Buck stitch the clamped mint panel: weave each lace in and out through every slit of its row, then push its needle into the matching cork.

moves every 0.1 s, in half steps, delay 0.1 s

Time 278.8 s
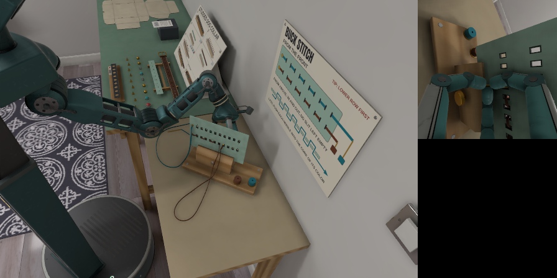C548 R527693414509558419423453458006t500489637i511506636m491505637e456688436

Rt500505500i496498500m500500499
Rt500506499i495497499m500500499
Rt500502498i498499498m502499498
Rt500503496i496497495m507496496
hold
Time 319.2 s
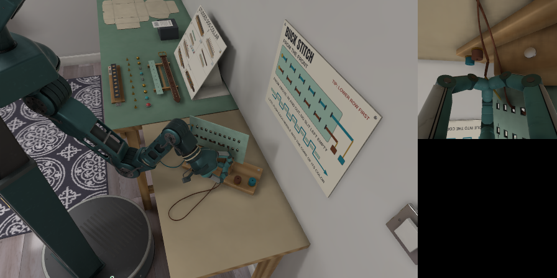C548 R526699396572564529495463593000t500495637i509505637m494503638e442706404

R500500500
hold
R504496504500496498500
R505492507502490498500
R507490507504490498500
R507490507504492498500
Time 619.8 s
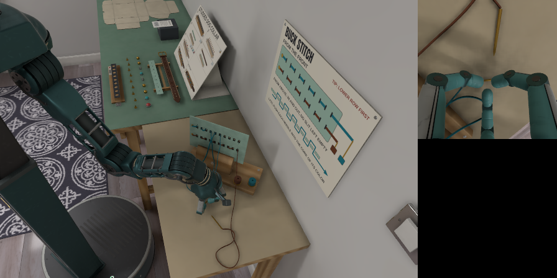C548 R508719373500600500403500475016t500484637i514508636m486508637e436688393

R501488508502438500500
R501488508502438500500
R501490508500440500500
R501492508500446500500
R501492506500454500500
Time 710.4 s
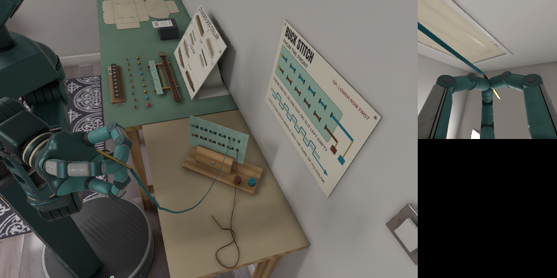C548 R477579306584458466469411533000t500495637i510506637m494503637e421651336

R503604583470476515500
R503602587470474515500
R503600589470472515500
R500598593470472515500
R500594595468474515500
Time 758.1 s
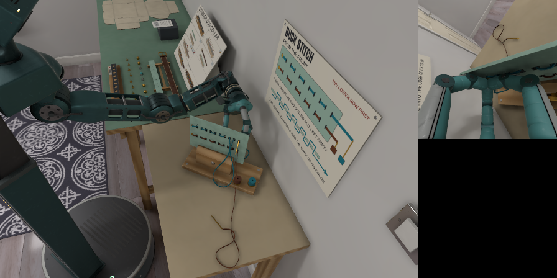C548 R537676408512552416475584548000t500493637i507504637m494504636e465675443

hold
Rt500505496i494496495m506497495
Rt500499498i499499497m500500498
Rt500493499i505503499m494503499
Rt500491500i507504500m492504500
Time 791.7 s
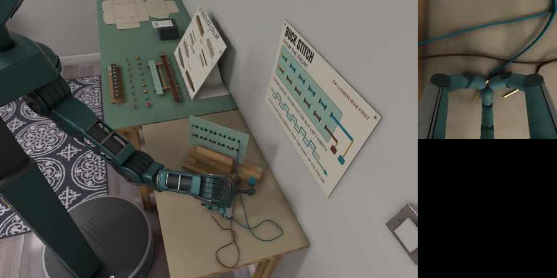C548 R521723369500600500447500415006t500489636i510506636m490506636e455684382

Ri496498500m504498500
Rt500499500i495497500m505497500
Rt500503498i497498497m503498497
Rt500504498i496498496m504498496
R500504502t500505498i495497496m505497496
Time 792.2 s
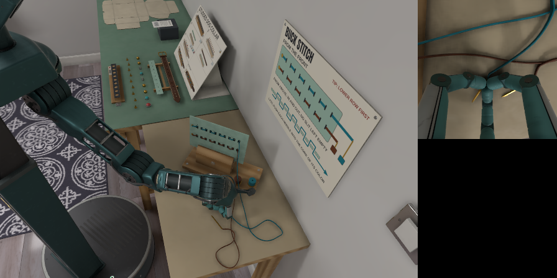C548 R521723369501600500447500415002t500489636i507504637m493504637e455684382

R500492502t500505498i495497496m505497496
R500478502i494497496
R508472503501498494500t500505497i494496495m506496495
R514476503499494488500t500506496i493496494m507496494
R526482503500486478500
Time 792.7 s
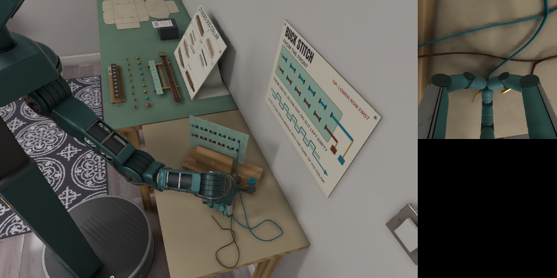C548 R522720369502600500448501415002t500489636i507504637m493504637e455683382

R538484506501480468500t500507496i492495493m508495493
R545480509500476458500
R547476511501472452500t500508495i490494492m510494492
R547470513501470450500
R545468515500468448500t500509494i489494490m511494490
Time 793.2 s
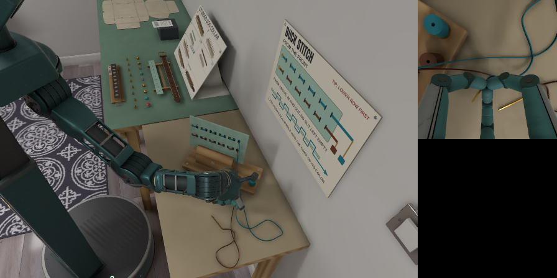C548 R533714371533594504467515407002t500489636i507504637m493504637e453685381

R542466517500470446500
R540466518500472446500t500510493i488493489m512493489
R534466522498472445500
R529468525498472443500t500511493i487492488m513492488
R527472529498474441500
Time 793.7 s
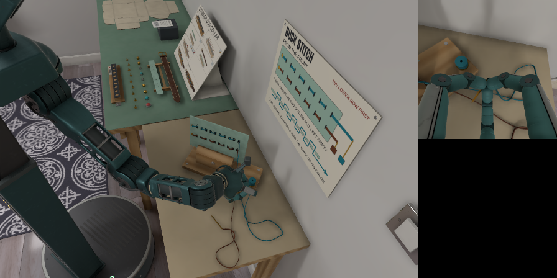C548 R545704377571569518504521402002t500489636i507504637m493504637e450689380

R525476531498476443500t500512492i486492487m514492487
R520482534498480445500i485491486m515491486
R516486536498482447500t500513491i484491485m516491485
R510494537497486453500
R507500533498490464500t500514490i484491484m516491484
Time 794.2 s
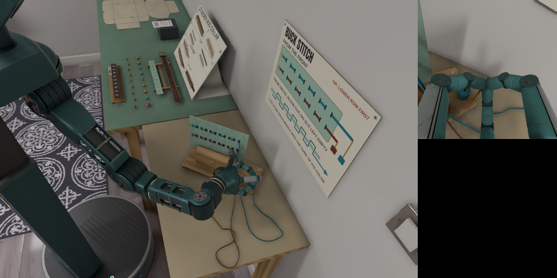C548 R551697386590527534532510406001t500489636i507504637m493504637e448692382

R503504526499492474500
R502504518498494482500
R501502510
hold
R500500502500500500500
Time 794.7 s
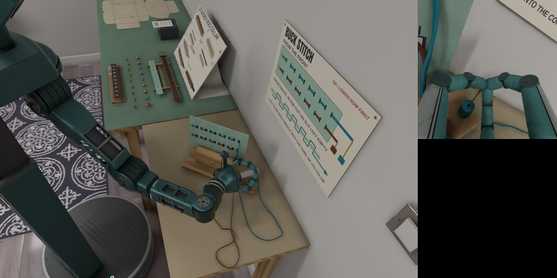C548 R553697392592507539539500408001t500489636i507504637m493504637e448693384

hold
hold
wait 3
R500508500
R502516500
R502518500
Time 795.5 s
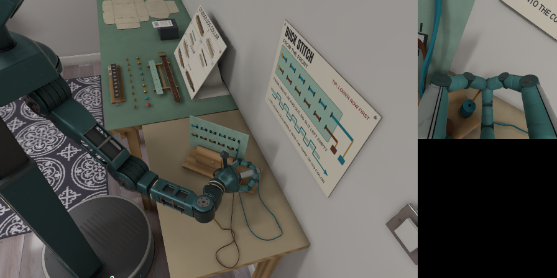C548 R553698392592507539539501408001t500489636i507504637m493504637e448693384

R500514500
R498514500
R498512500
R500508500
R500502500
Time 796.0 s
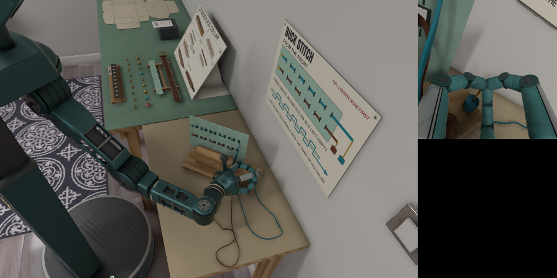C548 R553702392592507539539500408001t500489636i507504637m493504637e448693384

hold
hold
R500504500
R500510500
R500512500
R500512500
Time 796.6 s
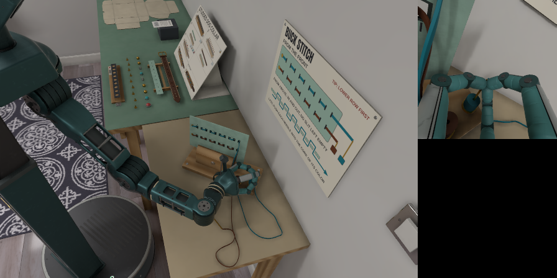C548 R553703392592507539539500408001t500489636i507504637m493504637e448692384

R500510500
R500512500500500500500
R500512500
hold
hold
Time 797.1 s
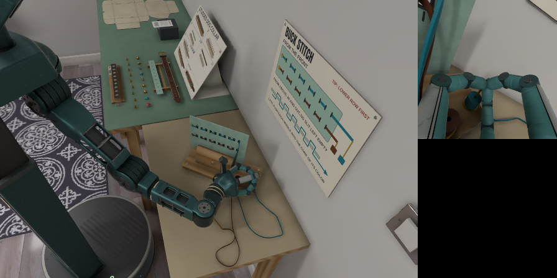C548 R552704392592506539540500408001t500489636i507504637m493504637e449692383

Rt500511493i487493488m512493489
R500510500t500509495i490494491m510494492
R500506500t500507496i492496493m507496493
R500502500t500506497i494496494m506497495
R500496500t500505498i495497496m505497496
R500490500t500504498i496498496m504498496
R500486500m503498497
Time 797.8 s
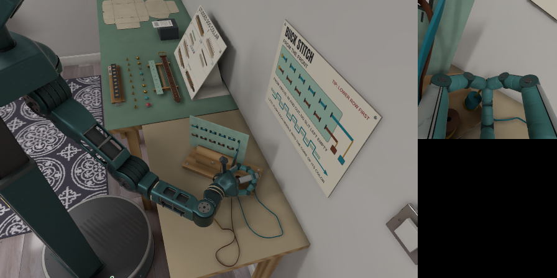C548 R552704392592507539539500408001t500489637i507504637m493504637e449692383

R500488502i497498497
R502492502
Rt500503499m502499498
R500498500i498499498
hold
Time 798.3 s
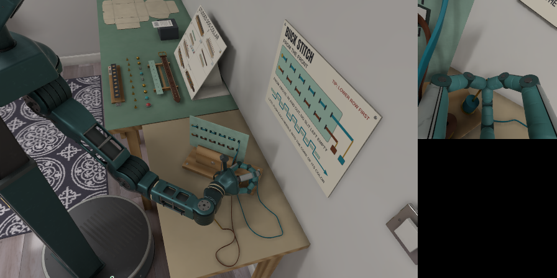C548 R553702392592507539539500408001t500489636i507504637m493504637e449692384

hold
R500506500t500504498i496498497m503498497
R500512500t500505498i495497496m505497496
R498514500
R498512500t500505497i495497495
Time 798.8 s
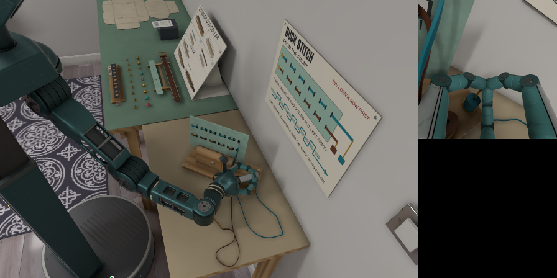C548 R553703392592507539540500408001t500489637i507504637m493504637e449692384

R500508500t500505498i495497496
Rt500505497i495497495
Rt500506497i494497495m506497495
Ri493496494
Rt500506496m507496494
Rt500504497i496498495m504498495
Rt500499499i502501498m498501498
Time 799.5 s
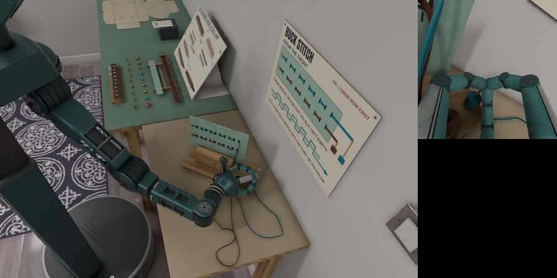C548 R553704392592506539540500408001t500489637i507504637m493504637e449692383

Rt500496500i506503499m494503499
Rt500496501i507504500m493504500
Rt500496501
Rt500499500i502501500m498501501
hold
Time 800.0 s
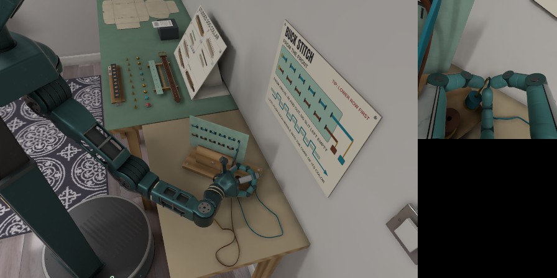C548 R553705392592507539539500408014t500485636i513508636m487507636e449692383

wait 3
R500496500
R500492500
R500492500
R500494500
R500496500
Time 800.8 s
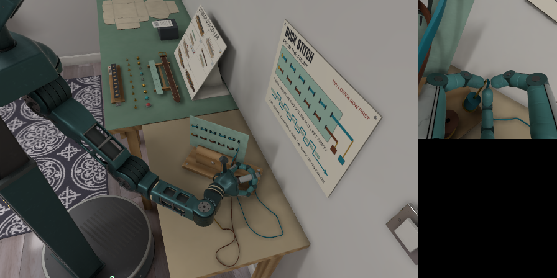C548 R553704392592507539539500408014t500485636i513508636m487508637e449692383

hold
hold
Rt500503500i498499500m502499500
Rt500505500i496498500m504497500
Rt500505500
Rt500504500i496498500m505497500
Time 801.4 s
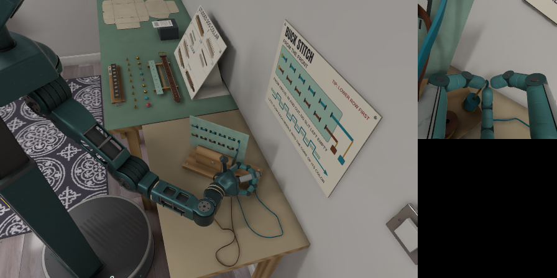C548 R553703392592507539540500408010t500488636i512507636m488507637e449692383

Rt500504500i496498500m505497500
Rt500499500i496498500m500500499
Ri496498500
Rt500499499i496498500
Rt500503498i498499498m504498498
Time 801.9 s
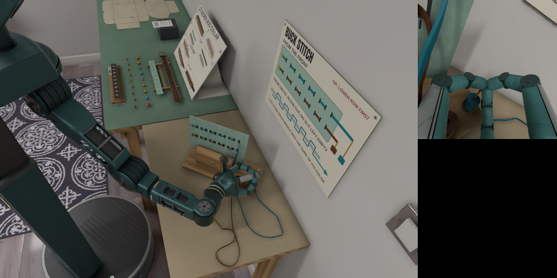C548 R553703392592507539539500408003t500489637i507504637m491505637e449692383

Rt500506496i494497494m508495495
Rt500507495i493496493m509495494
Rt500509494i491495492m510494492
Rt500510493i490494490m511493491
Ri489494490m512493491
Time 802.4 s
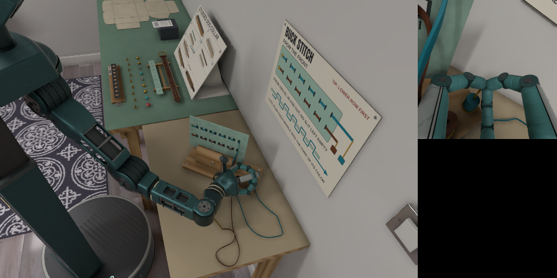C548 R553703392592507539539500408002t500489637i506503636m492505636e449692383

Rt500511492i488493490m511494491
Rt500510493i489493491m510494492
hold
Rt500511491i487492489m512493490
Rt500512490i485492487m514492488
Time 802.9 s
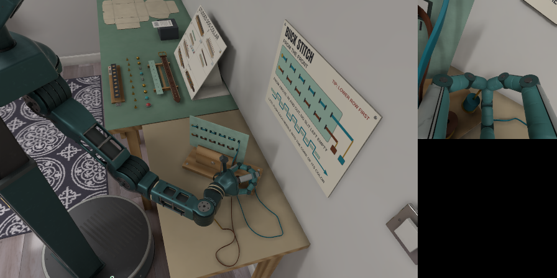C548 R553703392592507539540500408000t500490637i506504636m494504635e449692383

Rt500514489i484491486m515491487
R500504500
R500508500
R500510500i484491486
R502512502
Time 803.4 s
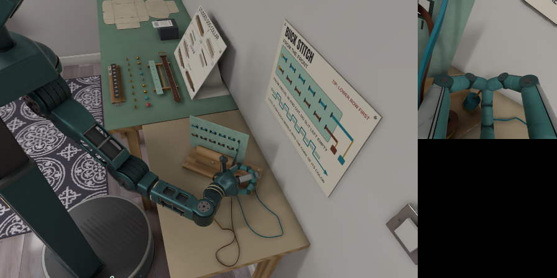C548 R552703392592506540540500408000t500492637i506503635m494504635e449692383

R502510500t500509493i486492489m513492490
R502510500t500507495i489494492m510494493
Rt500505497i493496495m507496496
Rt500502499i496498498m504498498
hold
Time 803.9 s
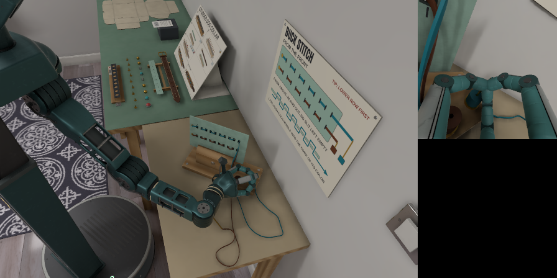C548 R552705392592507540540500408000t500493636i506503636m494504635e448693383

Rt500503498
Ri495497497
hold
Rt500501498i498499498m501499498
Rt500496500i503502500m497502500
Rt500494500i507504500m494504501
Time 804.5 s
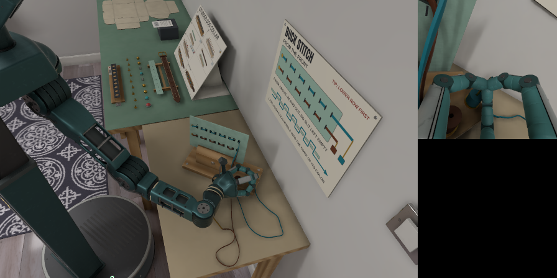C548 R552705392592507539540500408000t500491636i506504636m493504635e448693383

Rt500494500
Ri506504501m495503501
Ri503501501m497502501
hold
hold
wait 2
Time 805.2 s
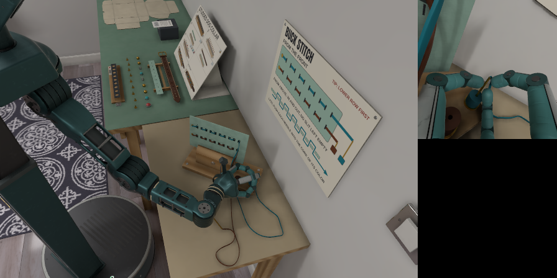C548 R552705392592507539540500408015t500484636i514508637m486508636e449692383

R500498500500500496500
R498496500503500494500
R498496500503500494500
R498496502503500494500
hold
R500500500
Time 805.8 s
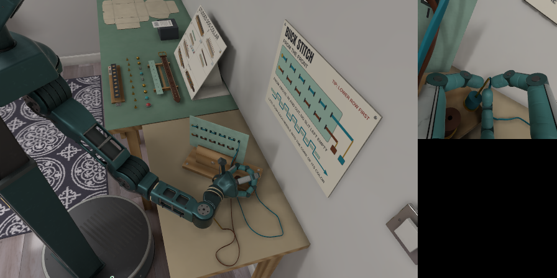C548 R552704392592502539539500408015t500484636i514508637m486508636e448692383

hold
hold
R504502500
R506502501
hold
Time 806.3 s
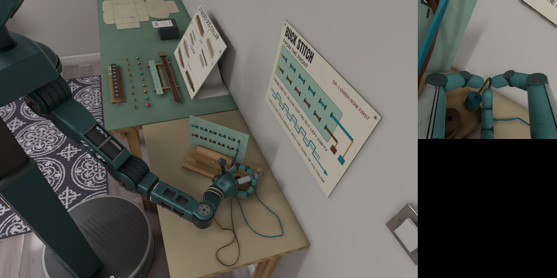C548 R552705392592502539539500408015t500484636i514508637m486508636e449692383

hold
hold
Rt500505500i495497500m504497500
hold
Rt500505500i495497500m505497500
Rt500504500i495497499m505497499
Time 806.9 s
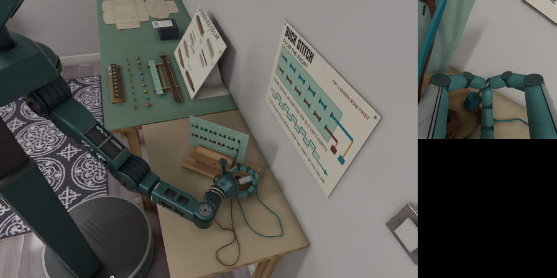C548 R553705392592502540540500408007t500489636i510506637m490506637e450691383

Rt500499500i495497499m505497500
Ri494497499m504497500
Ri494497498m505497499
Ri494497498m505497499
Ri494496498m506497499
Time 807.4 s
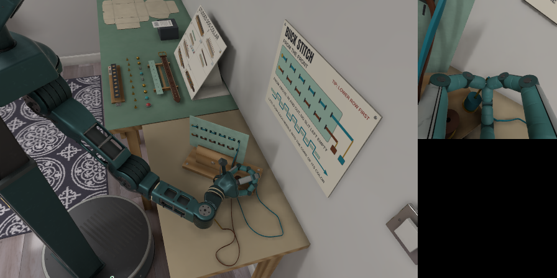C548 R553705392592502539539500408001t500488637i507504638m494504638e449691383

Rt500504498i493496494m506496495
Rt500505498i492496493m507496494
Rt500505497i492495492m508496493
Rt500505497i491495493
Rt500506496i490494492m509495492
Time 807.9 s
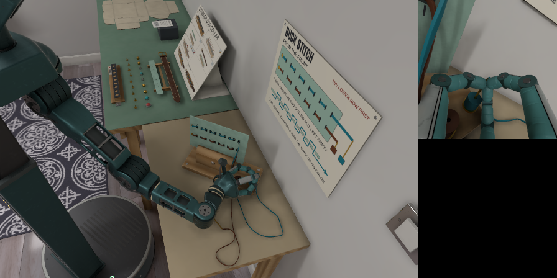C548 R553705392592502540540500408000t500489637i506504638m494503638e449691383

hold
R498500500i489494491m510494492
R496500500t500507495i488493490m511494491
R494500499
Rt500508495i487493490m512493490
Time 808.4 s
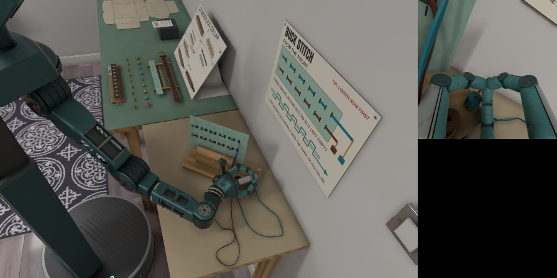C548 R552705392592502539540500408000t500489637i506503638m494503638e449692383

Rt500508494i487492488m513493489
Rt500509494i486492488
Rt500509493i485491487m514492488
Rt500510493m515492487
R500502500t500510492i484491486
R500506500t500511492i483490485m516491486
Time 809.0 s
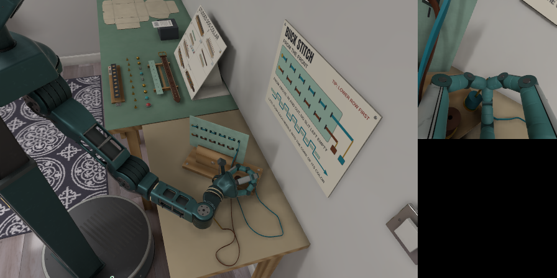C548 R552705392592502540540500408000t500489637i506503638m495503638e449692383

R500510500i483490484m516491485
R500514500t500512491i482490484m517490484
R500518500i482489483
R500520500t500513490i481489482m518490483
R500522500m519489482
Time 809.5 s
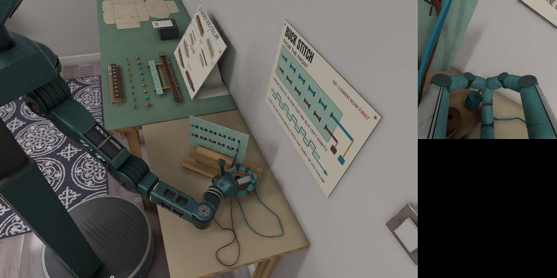C548 R552705392592500540540500408000t500490637i506503638m495503638e449691383

Rt500514489i480488480m519489481
Ri479488480
Rt500515488i479488479m520488480
Ri478487478m521488479
R500520502t500515487m521488478
R500516502t500516487i477487477
R500510500i477486476m522487477
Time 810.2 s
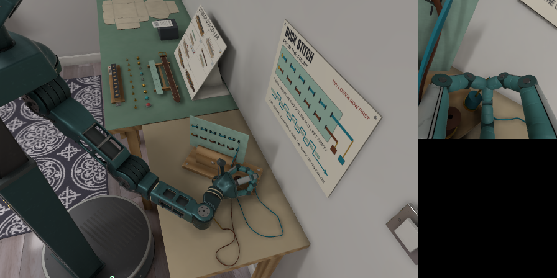C548 R552705392592500540540500408000t500490637i506503638m495503638e449691383

R500506500t500517486i476486475m523487476
R500502500i476486474m523487475
R500496500t500518485i475486473m524486474
R500494500m524486473
Rt500518484i474485472
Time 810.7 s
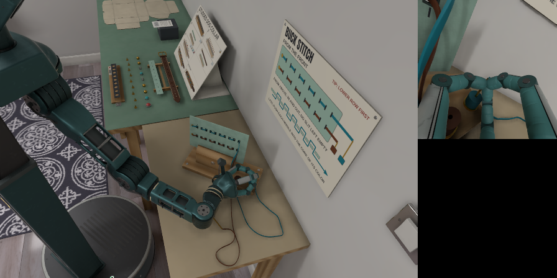C548 R552705392592502540540500408000t500490637i506503638m495503638e448692383

Rt500519484i474485471m525486472
Rt500519483
hold
R500502500m525485471
R500504500
R500506500
R500506500
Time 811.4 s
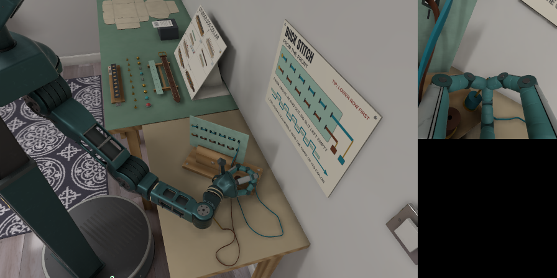C548 R552704392592502540540500408000t500490637i506503638m495503638e448692383

R500506502
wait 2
Rt500517485i476486474m523487475
Rt500509492i488493486m511493487
R500506500t500498498i503501496m497502496
Rt500494500i508505499m491505499
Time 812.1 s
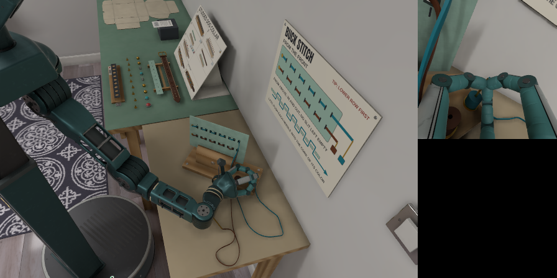C548 R552705392592501539539500408000t500490637i506503638m495503638e449692383

R502506500t500493501m491505500
Ri506503501m491505501
Rt500499501m497502501
Rt500501500m498501501
hold
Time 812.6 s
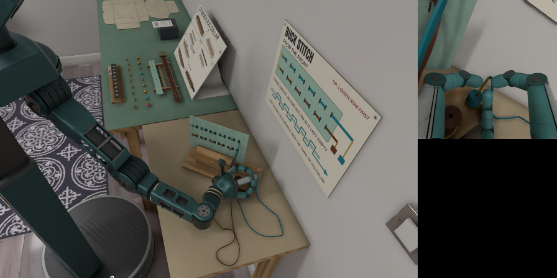C548 R552705392592502539539500408017t500483637i514508636m485508636e449692383

Rm501500500
R496498498
R488496495
R479496492
R471498489
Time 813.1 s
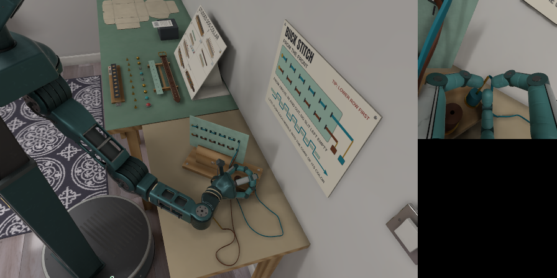C548 R550705391592502540540500408016t500484636i514508636m486508636e448693383

R472498483502502502500
R476494481503504508500
R485490472504508519500
R494488463505512529500
R498488458508516539500
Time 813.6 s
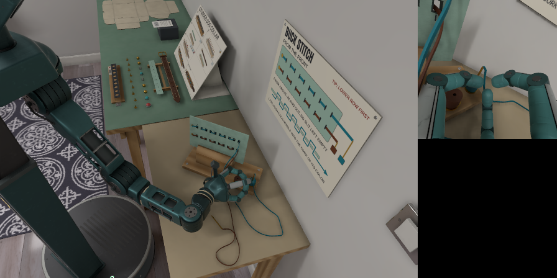C548 R545704385593510535535506407016t500484636i514508636m486508636e441699383

R495490453509520547500
R489496453511524551500
R485502456512528554500
R480508460512530554500
R478512461513532552500
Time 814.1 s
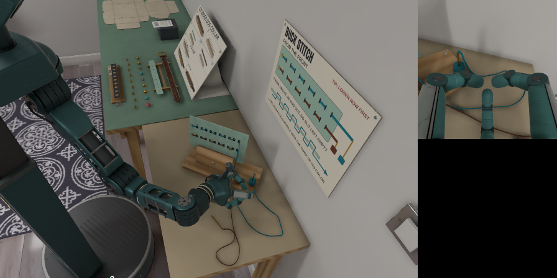C548 R542704373585549519507525403016t500484636i514508636m486508636e441698380

R474516463513532550500
R471518467513534550500
R469520469511534551500
R469520471511534549500
R465518472511536549500
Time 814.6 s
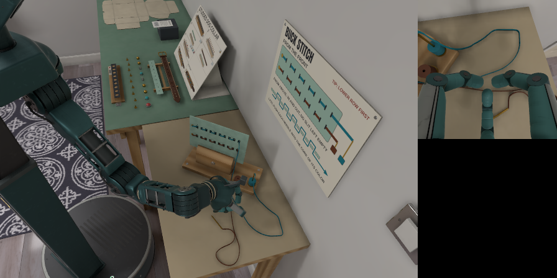C548 R534709363558582504465529411016t500484636i514508636m486508636e443695378

R462518476509538549500
R460514480509536547500
R460514482507534545500
R463510486506532541500
R467506490504526535500
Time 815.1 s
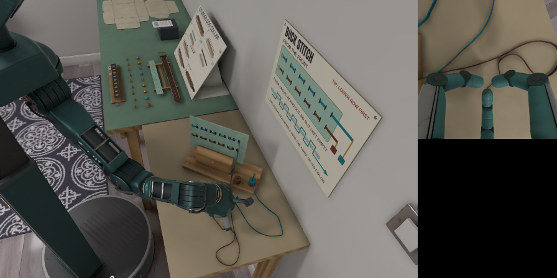C548 R522714356519598499429513430016t500484636i514508636m486508636e448689377

R473504493503520526500
R483502494502514518500
R488502497501508510500
hold
hold
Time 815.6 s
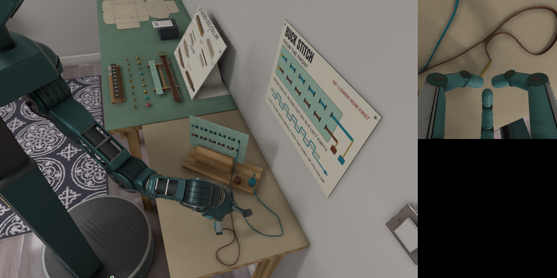C548 R516715355500600500419500442016t500484636i514508636m486508636e451685376

hold
R506512499
R510522497
R510526497
R508524497500500500500
R504522498
